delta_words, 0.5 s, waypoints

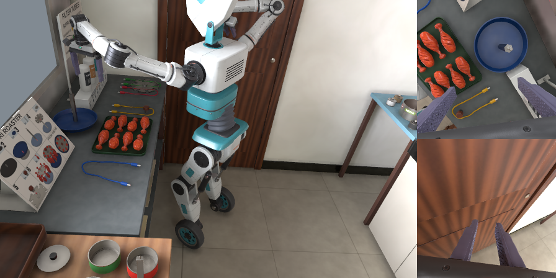R 199 595 1977, 35 71 61, 86 0 -50, 36. L -515 701 1440, 3 100 5, -92 1 39, 128. Base. Camera 1793, 6 58 81, 100 -10 0

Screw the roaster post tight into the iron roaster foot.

R right 0 L left 18 up 11 near 33 tipnear 3 ccw 10 tipleft 1 B500500500
